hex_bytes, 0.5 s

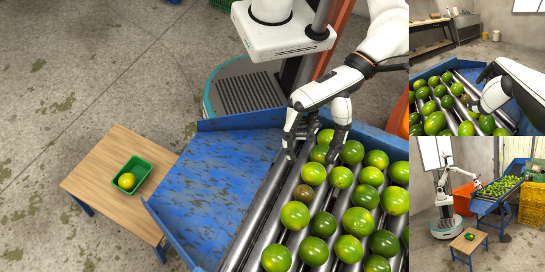R 231 579 336, -1 80 -61, -100 1 3, 38, tips 21 25 177, 21 108 178, 9 62 105, -14 57 94, -30 55 85. Camera 1139, 0 83 55, 100 0 0

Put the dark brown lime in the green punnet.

7CE7FFAD3800800800BCB8017F98008007FF8008008008068017FF7FF800800800
